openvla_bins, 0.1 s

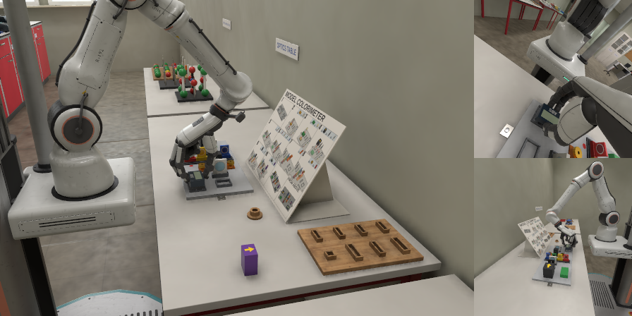R -126 51 1239, 0 92 38, -97 9 -22, 38, tips 22 39 176, 34 98 178, 9 99 177, -14 60 80, -31 60 72. Base. Camera 592, -1 -92 -40

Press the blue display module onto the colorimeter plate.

128 129 129 128 128 128 43 128 128 128 128 128 128 128 128 128 128 128 128 128 128 128 128 128 128
